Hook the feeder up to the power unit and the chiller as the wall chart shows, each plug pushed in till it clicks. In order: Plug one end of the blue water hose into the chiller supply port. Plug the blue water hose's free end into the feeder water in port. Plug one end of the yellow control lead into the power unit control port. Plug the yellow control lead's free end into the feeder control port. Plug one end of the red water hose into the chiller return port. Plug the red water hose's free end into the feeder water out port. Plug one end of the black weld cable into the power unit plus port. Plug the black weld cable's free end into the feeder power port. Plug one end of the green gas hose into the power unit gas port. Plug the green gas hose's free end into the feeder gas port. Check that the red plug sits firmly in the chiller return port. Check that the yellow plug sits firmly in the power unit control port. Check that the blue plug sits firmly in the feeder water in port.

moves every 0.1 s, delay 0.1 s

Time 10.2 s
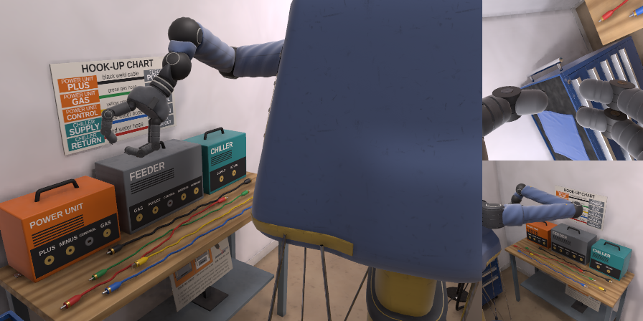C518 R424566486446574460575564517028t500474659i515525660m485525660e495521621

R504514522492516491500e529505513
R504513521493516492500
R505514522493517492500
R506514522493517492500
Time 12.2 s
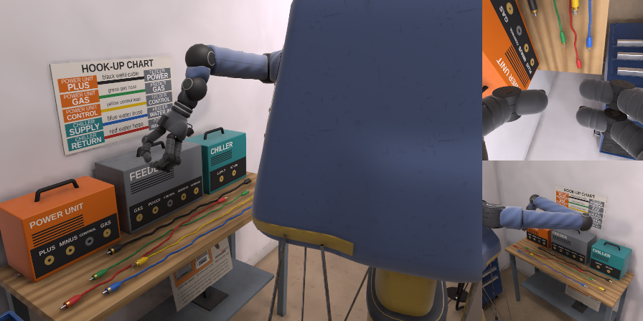C518 R433590524449583477565520427028t500474659i515525660m485525660e531528634

R506508513496511496500
R509513520494516495500
R511514523494518494500
R511514523494518494500
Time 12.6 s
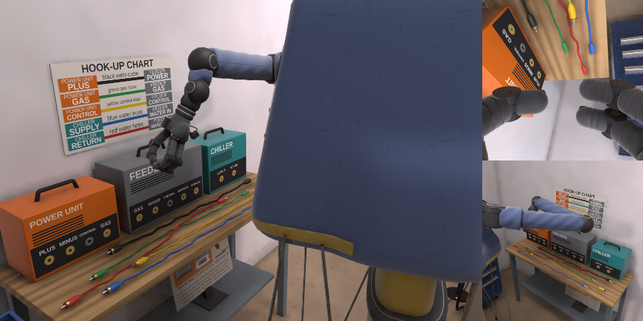C518 R436594530450584481553512416028t500474659i515525660m485525660e537529635

R511514523494518494500
R512514523494518495500
R512513522495518495500
R513514523495519495500
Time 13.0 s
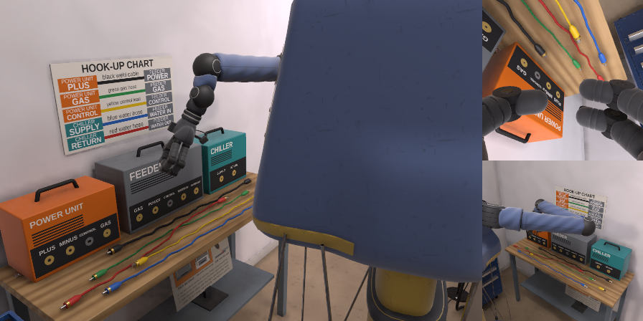C518 R441601541453587486530501405028t500474659i515525660m485525660e546529637

R512514522495519495500
R513514523495518495500
R514513522495518495500e524495502
R514513522496519496500e524495503
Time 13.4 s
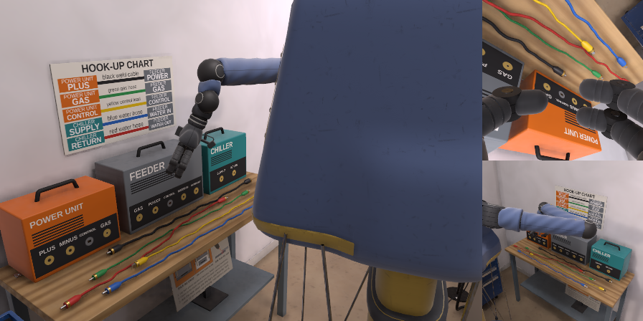C518 R446607551456589491503492400028t500474659i515525660m485525660e555530638

R514513523496519496500e523497501
R515514523496518496500e525497501
R515513523496519496500
R516513523496519496500
